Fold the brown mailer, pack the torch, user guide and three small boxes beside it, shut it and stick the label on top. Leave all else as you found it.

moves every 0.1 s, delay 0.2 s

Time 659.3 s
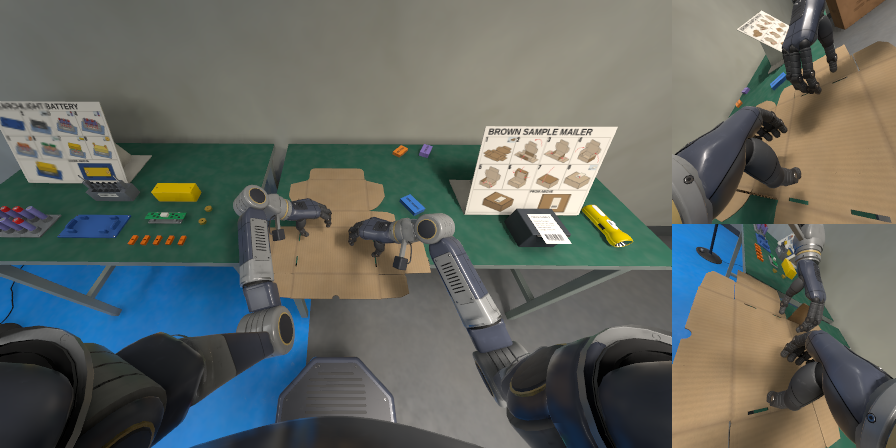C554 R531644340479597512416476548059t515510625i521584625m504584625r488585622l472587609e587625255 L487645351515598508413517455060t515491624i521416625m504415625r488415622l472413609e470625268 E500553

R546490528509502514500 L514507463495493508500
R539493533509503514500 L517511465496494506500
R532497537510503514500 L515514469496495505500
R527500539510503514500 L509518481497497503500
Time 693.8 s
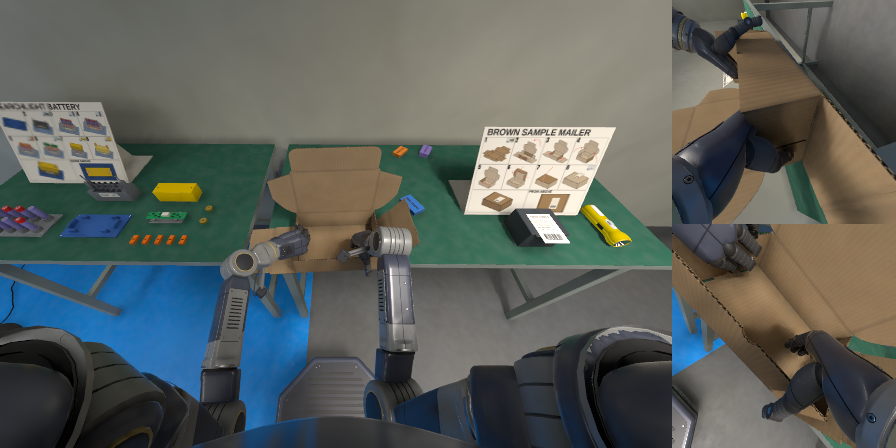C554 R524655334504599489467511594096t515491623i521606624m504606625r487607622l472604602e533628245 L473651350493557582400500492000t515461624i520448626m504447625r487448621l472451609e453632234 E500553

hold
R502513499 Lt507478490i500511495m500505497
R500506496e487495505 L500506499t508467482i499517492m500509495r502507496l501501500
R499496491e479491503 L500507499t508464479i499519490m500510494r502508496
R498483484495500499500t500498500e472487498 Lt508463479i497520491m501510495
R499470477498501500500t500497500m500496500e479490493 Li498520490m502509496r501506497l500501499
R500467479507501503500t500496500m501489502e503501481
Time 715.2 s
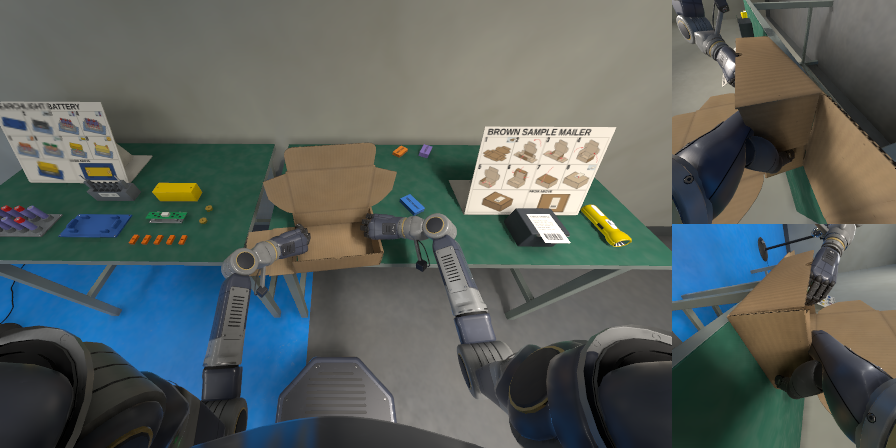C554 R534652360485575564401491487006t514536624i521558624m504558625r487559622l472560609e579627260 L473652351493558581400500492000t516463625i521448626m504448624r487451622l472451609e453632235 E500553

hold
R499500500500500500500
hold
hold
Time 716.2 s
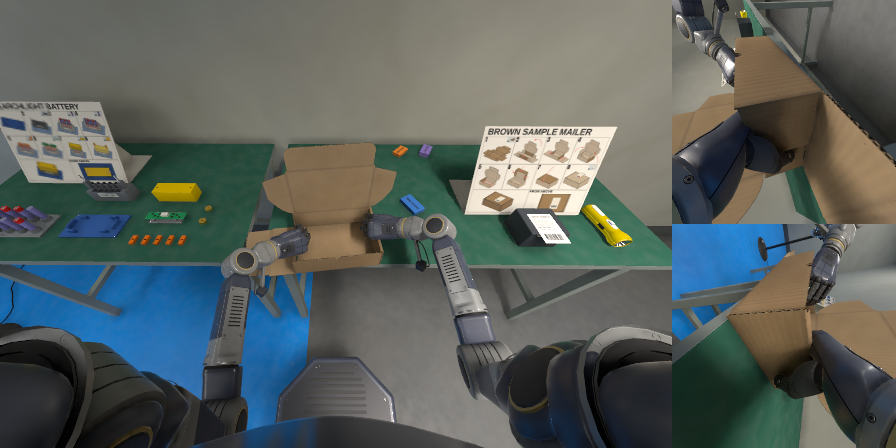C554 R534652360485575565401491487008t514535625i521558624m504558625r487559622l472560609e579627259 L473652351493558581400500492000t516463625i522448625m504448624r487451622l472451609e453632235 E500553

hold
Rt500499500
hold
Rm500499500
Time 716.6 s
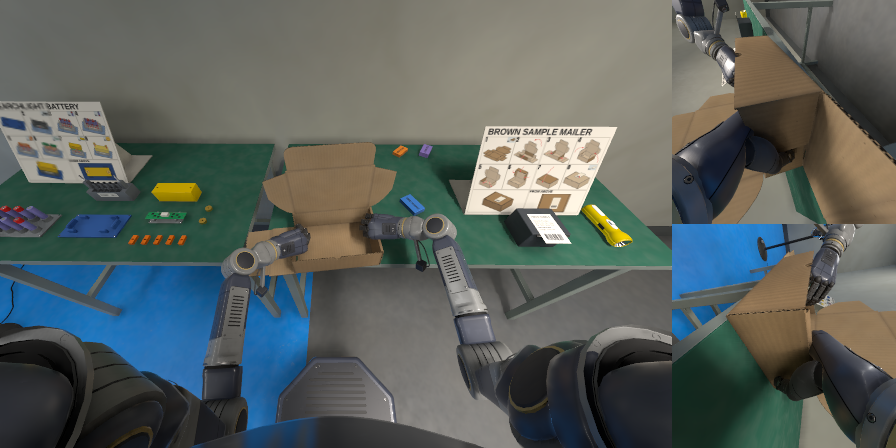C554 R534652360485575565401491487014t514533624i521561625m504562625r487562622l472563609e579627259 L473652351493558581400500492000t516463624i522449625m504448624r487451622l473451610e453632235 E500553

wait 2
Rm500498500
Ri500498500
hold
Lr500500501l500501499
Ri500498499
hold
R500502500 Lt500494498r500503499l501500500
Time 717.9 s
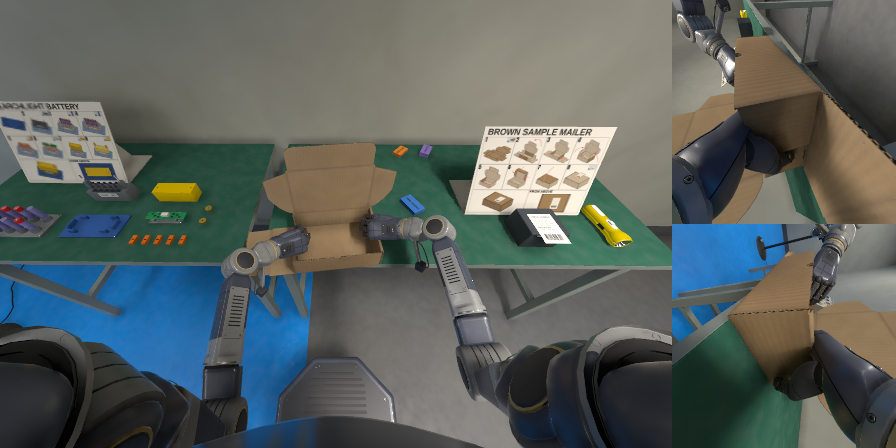C554 R534653360485573566401490488012t514533624i521560624m504560625r487562622l472563609e579628259 L473652351493558581400500492000t516463624i522449625m504448624r487451623l473451609e454632235 E500553

Rt501505500i500504501m500499500r500493499l500494500
Rt501505500l500494500
Rt501507498i500498500m500498499r501498499l500498500
Rt503522491i499489497m500493497r501495498l501498499
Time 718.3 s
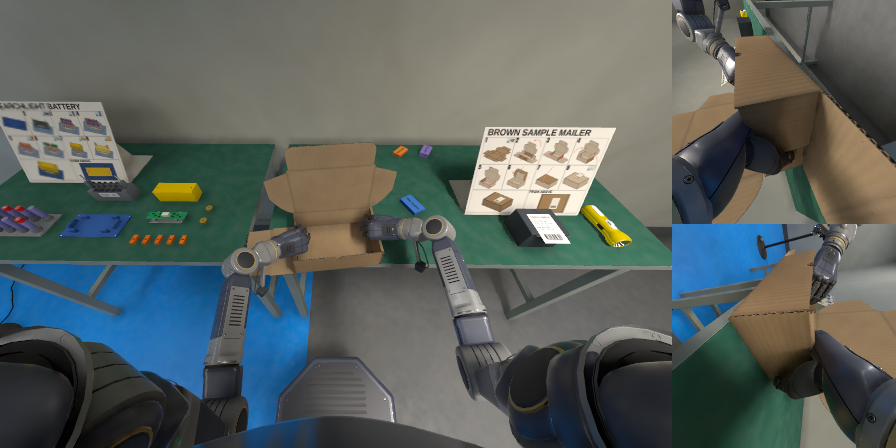C554 R534653360486575565401491488012t514535625i521563625m504560626r487559622l472559610e579628260 L473652351493558581400500491000t516464624i522449625m504449624r487451623l473451609e454632236 E500553

Rt505535482i499482493m500489495r501494498 Lt501493499i499503499
Rt506538479i499482492m501488494r501494498l501497499
Rt506538479
Rm501488495r501493498
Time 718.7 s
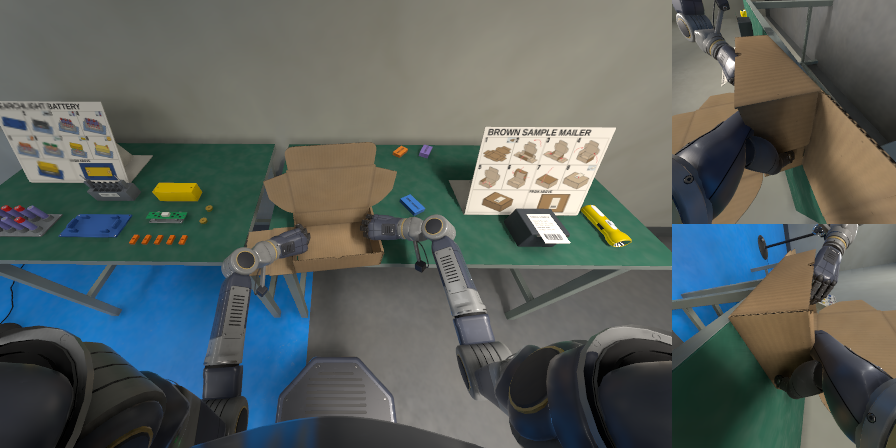C554 R535653360486575565401492488007t514537624i520558624m504559625r487560622l472560609e579628260 L473652351493558581400500491000t516463625i521449625m504449624r487451623l473451609e454632236 E500553

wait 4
Ll499501499
hold
hold
R501516501
R501515500
R501514500
R501513501 Lt500493498r501503498l502500500
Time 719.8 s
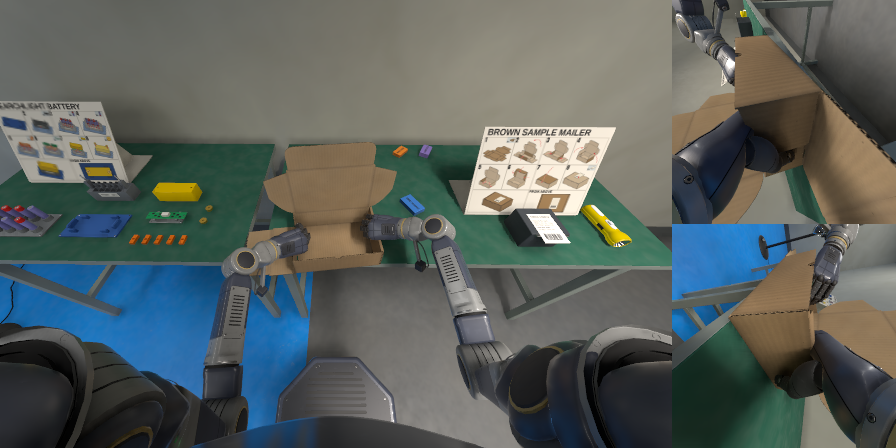C554 R535653360486575565401492488006t514537624i520558624m504559625r487559622l472560610e579628260 L473652351493558581400500491000t516463625i521448626m504449624r487451623l472451609e454632236 E500553

R501512501
R501511500
R501510500
hold
R500509500
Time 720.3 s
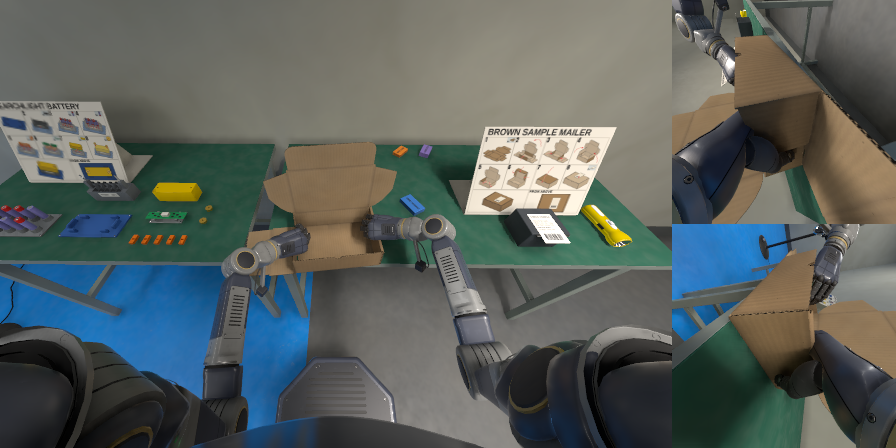C554 R535653360487575565401493488005t514538624i520557624m504558625r487559622l472559609e579628260 L473652351493558581400500492000t516463625i521448626m504448624r487451622l473451609e454632235 E500553

R500508501
hold
hold
Lr501502499l499500500
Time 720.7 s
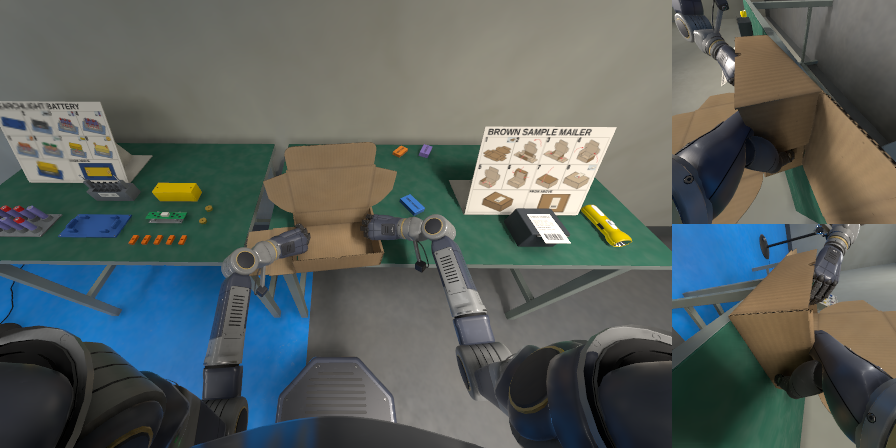C554 R535653360487575565401493488003t514538624i520555623m504557625r487558622l473559609e579628259 L473652351493558581400500492000t516463625i521448626m504448624r487451622l473451609e454632235 E500553

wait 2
Rt505531485i500490496m500492496
Rt503523490i500494498m500494497r501496498
R500510500t503518493i500497499m500496498
R500512500t502514495i500498500m501497499r500497499l500498500
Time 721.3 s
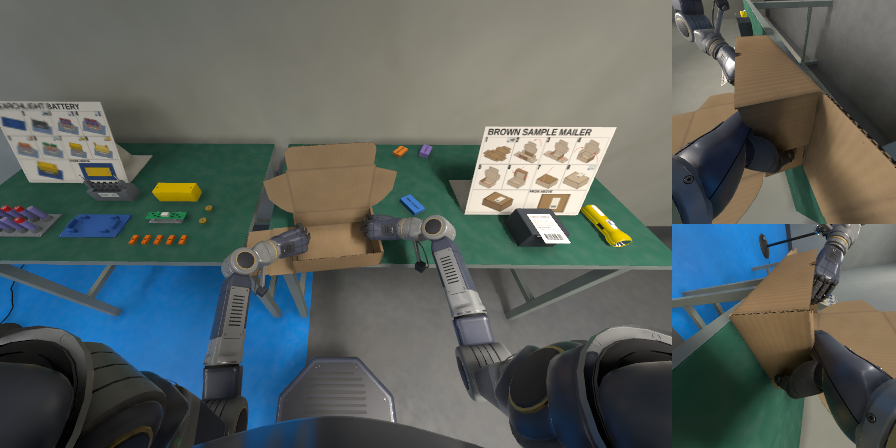C554 R535653360487575565401493488004t515537624i521556623m504557625r487558622l473559609e579628259 L473652351493558581400500492000t516463625i521448626m504448624r488451622l472451609e454632235 E500553

R500515500t502512496i500499500r500498499
R500517500t502510497i500501500m500498499
Rt502509497
Rt502508498i500501500
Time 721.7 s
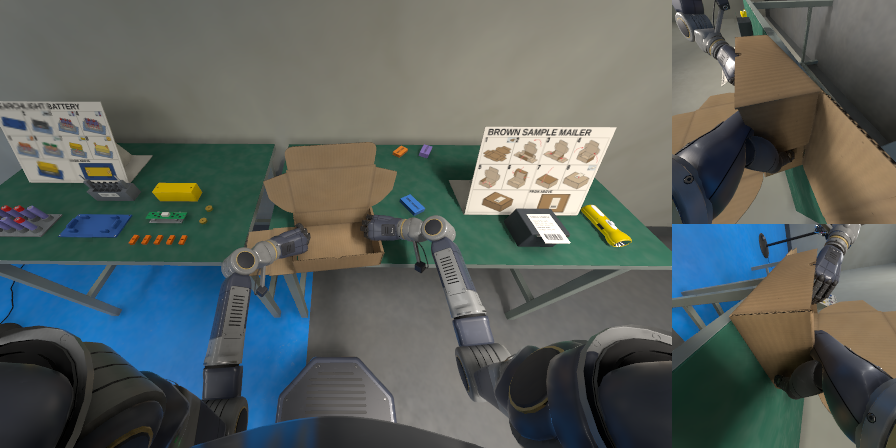C554 R535653360487574565401492489005t514536624i521557624m504557625r487558622l473559610e579628259 L473652351493558581400500491000t516463625i521448626m504448624r488451622l472451609e454632236 E500553

Rt502507498m500498499r500498499
Ri500501500
Rt502507498m500499499
hold
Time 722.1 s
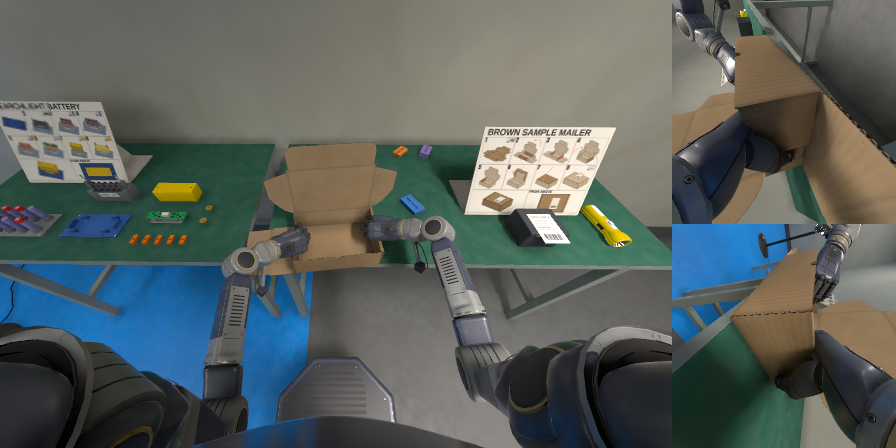C554 R535654360487575565401492489007t513536624i521558624m504557625r487558622l472559610e579628259 L473652351493558581400500491000t516463625i521448626m504448624r488451622l472451609e454632236 E500553

Ri500501501
Rt502506499
Rr500499500 Li500503499r500501499l501500500
R501512500504498500500t501503500m500499500l500499500 L499506501500500500500t500497499i500501499r500501500
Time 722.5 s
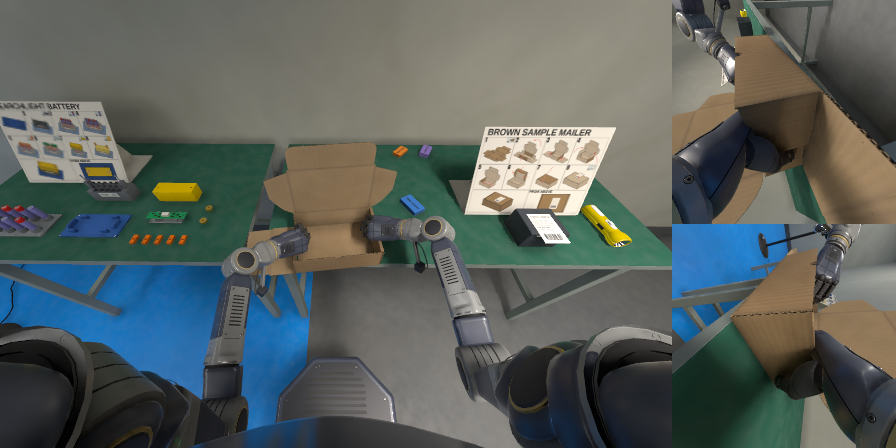C554 R535654360487575565401492489007t513536624i521559624m504558625r487558622l472559610e579628259 L473652351493558581400500491000t516463625i521448626m504448624r488451622l472451609e454632236 E500553

R501508499502498498500t500500499i500500499m500501500r500501500l500501500 L497504501499499500500t500501500i500499500m500499500r500499500l500499500
R501504498501497497500t500498500i500501499m500502500r500502500l500502500 L497502500498499500500t500502500i500498500m500498500r500498500l499498500
R501499498501498496500t500497500i500503500m500503500r500503500l500503500 L496501500498499500500t500503500i500497500m500497500r500497500l500499499
R500494497501499495500t500495500i500505500m500504500r500504500l500505500 L496499499498498499500t500504500i500496500m500495500r500496500l500496500
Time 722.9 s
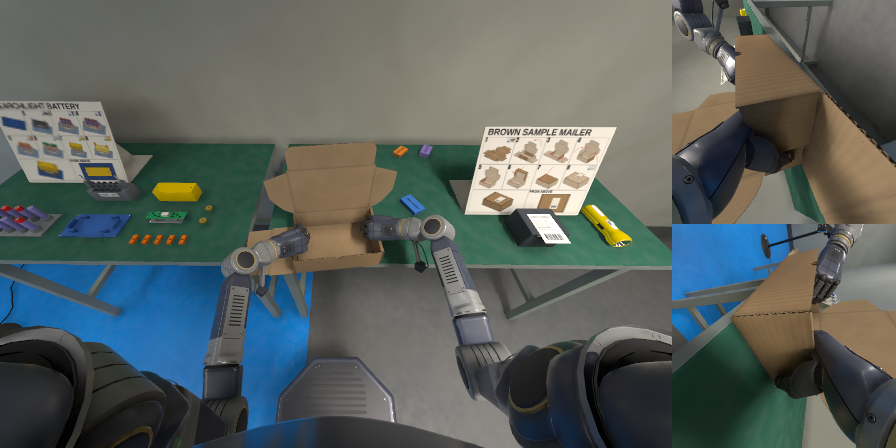C554 R535654359489577563401495488008t513535624i521559624m504559625r487559622l472560610e580627260 L472652351492559580400500490002t515464625i521448625m504448624r487450623l472450609e454632235 E500553

R500490496500499496500t501489500i500511501m500510500r500509499l499513499 L497497498498498499500t500508500i500489500m500490501r501490500l500485500
R499482496496499496500t502489500i500512501m500511500r500510499 L497496497497499500500t500513500i500483500m500483501r500480499l499479501
R498471498491500495500i500507501m500508500r500509500l501509499 L497495497497499500500t500504500i500490500m500492501r500489499l500491501
R496465500486501495500 L497483494499499500500t500503499i500495500m500495500r500492499l501493500
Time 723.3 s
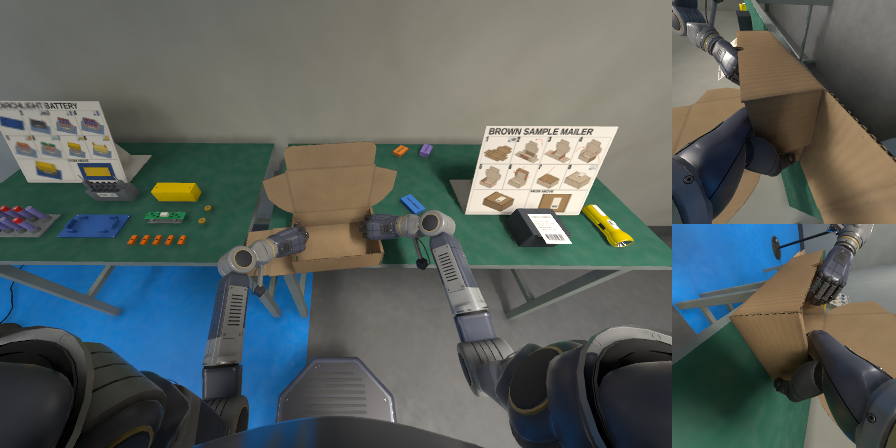C554 R535651358494579561401502487024t513528624i521567625m503566625r487566622l472569610e581626262 L470651350490562578401500488015t515470625i521440625m504440625r488442622l472441609e454632235 E500553

R492463499484501496500l501501500 L498465488501499500500t500508499i500492500m500491500r500490500l501489500
R482471494483501496500 L497459482501498497500t500517500i500483500m500484500r500487501l499480500
R470482487483501496500e499479536 L494464480501496492500t500524500i500476500m500480501r500481501l500477498
R462492483483501496500 L491475481499494486500t500526500i500474500m500475500r500476500l500479495
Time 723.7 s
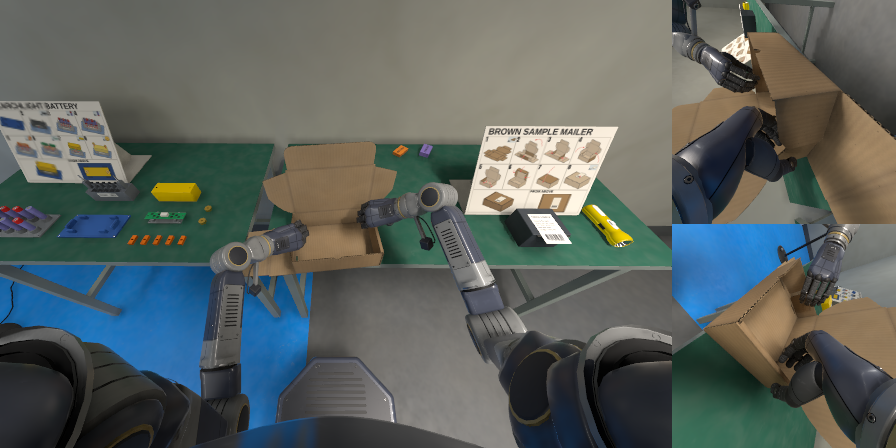C554 R533636356501590543401507487035t515522624i521572625m503572625r487573622l473575609e586616279 L469640346489563577401500486036t515479624i521428625m504428625r488427622l472425610e453632233 E500553

R460498482483502496500 L490486482497492481500t500523498i500478498m500476499r500477500l501484493
R468513486487502497500 L489492482496491478500i500487498m500483499r500483499
R481531491493501499500 L489493482495490477500r500491499l500494497
R492541495 L489493481495490477500
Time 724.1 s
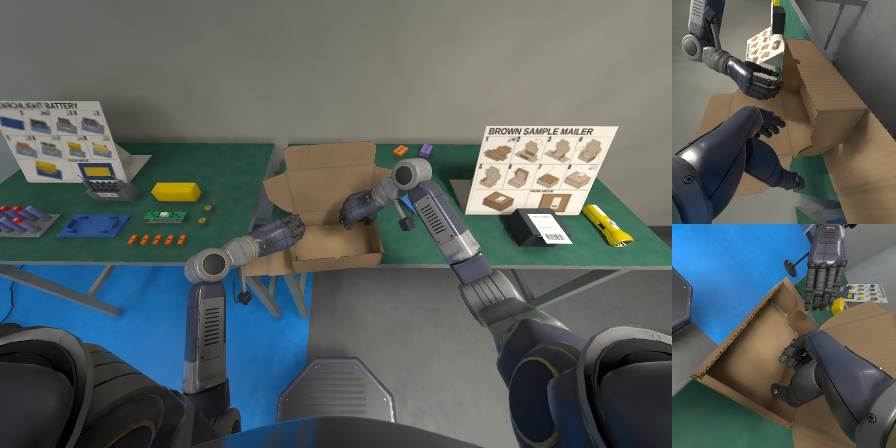C554 R517634349508598519401510487035t515522624i521572625m503572625r487573622l473575609e580611290 L466631338497566575406523476096t515509624i521397625m504399626r487399623l472401605e451631225 E500553

R498543497500500500500 L489494481496491478500
R500537499 L489496482496491478500l500498499
R500527499 L488499485496490478500
R500515499 L488503487496490478500
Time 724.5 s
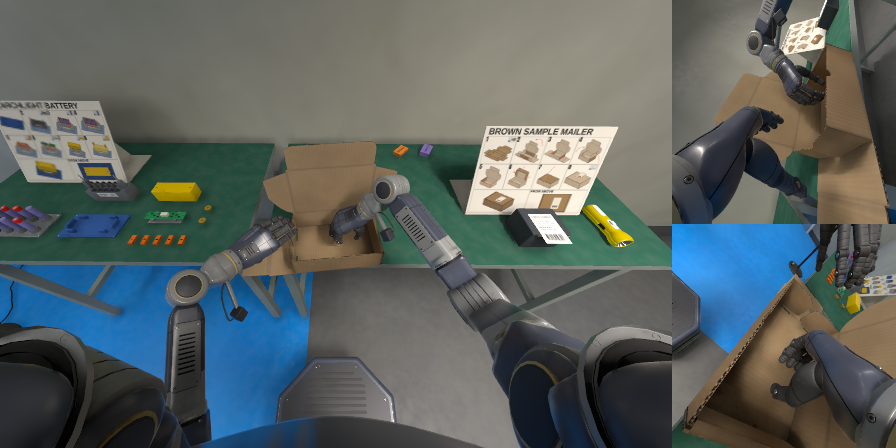C554 R514652347509599515401511487035t515522624i521572625m503572625r487573622l473574609e578616285 L462628329510570571423551461096t515512623i521394624m504394625r487394622l472396603e450627213 E500553

R502509499 L487507489496490478500
Ri501503501 L487512493495491478500
R503508500i501504502 L486516496495491478500
Ri501505502 L486518497496490478500
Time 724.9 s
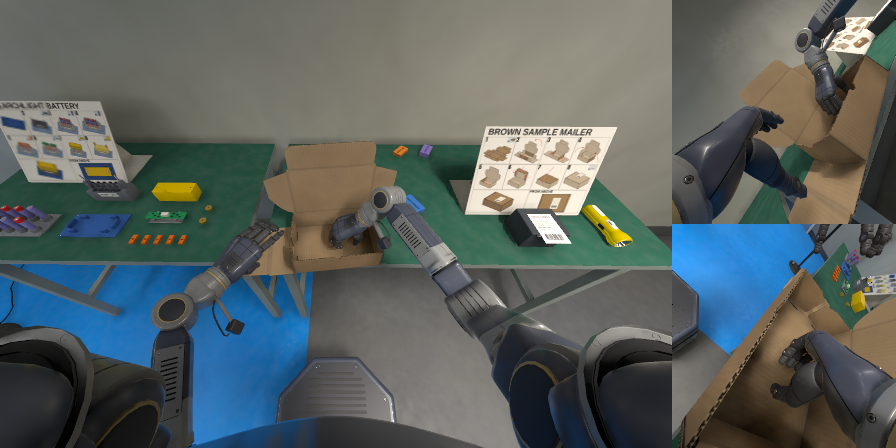C554 R514655348507599516401509487033t515522624i520569624m503572625r487573622l473574609e578617285 L457630325523568569451570448096t515512623i521394624m504394625r487394622l472396602e452623205 E500553

Ri501506502 L486519498496490478500
L487521498496491478500e506498497
Ri501507502 L487521499496491478500
L490530501496493484500
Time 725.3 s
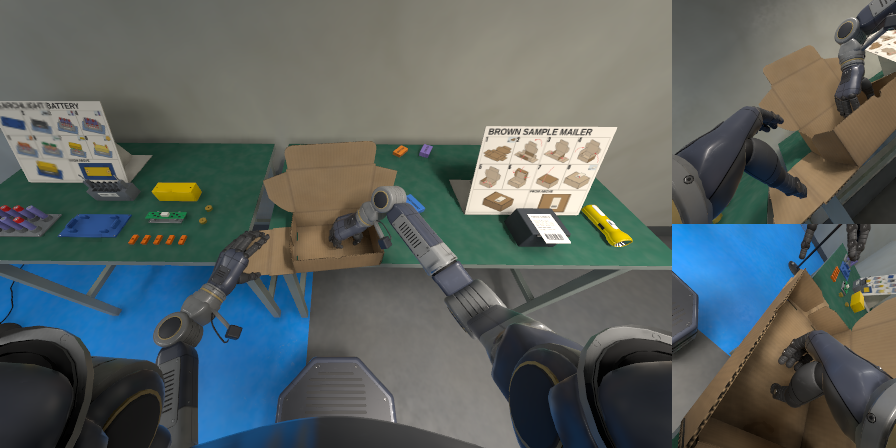C554 R513655348507599515401509487033t515522624i521569624m503572625r487573622l473574609e577617285 L450639323538561570490578438096t515512623i521394624m504394625r487394622l472396602e455622203 E500553

Ri501508502 L494542504498497492500
L497534504
Ri502509502 L499514502
hold
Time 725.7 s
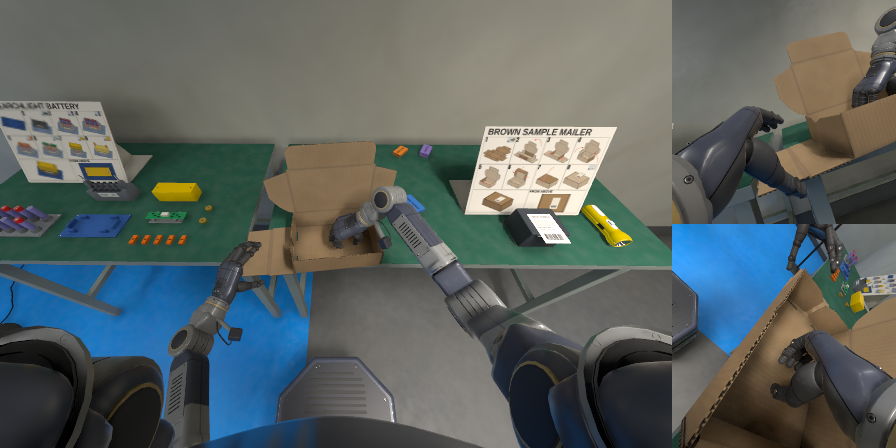C554 R514655348507599515401509487034t515522624i521569625m503572625r487573622l473574609e577617285 L447653324543556571506576436096t515512623i521394624m504394625r487394622l472396602e458624207 E500553

hold
Ri501510502
hold
Ri501510502 L500500499
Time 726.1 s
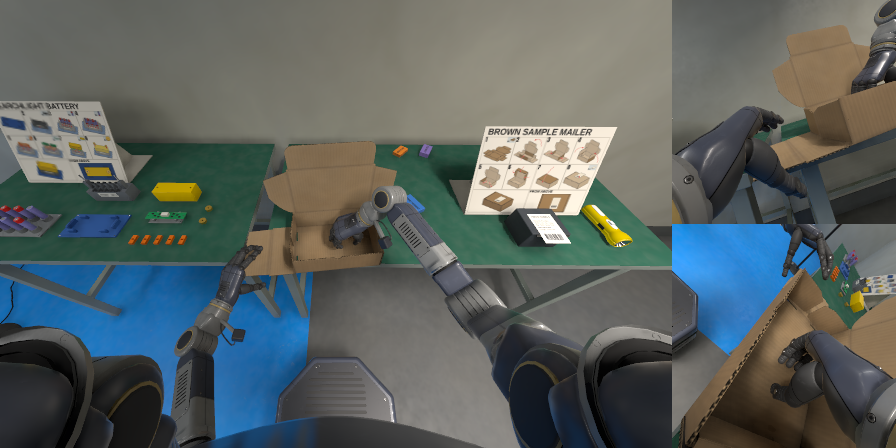C554 R514655348507599515401509487034t515522624i521570625m503572625r487573622l473574609e577617285 L447653324542557571506576436096t515512623i521394624m504394625r487394622l472396602e458624207 E500553

Ri501511502 L499500499
L499500499500499500500
Ri501511502
hold
Ri501512502
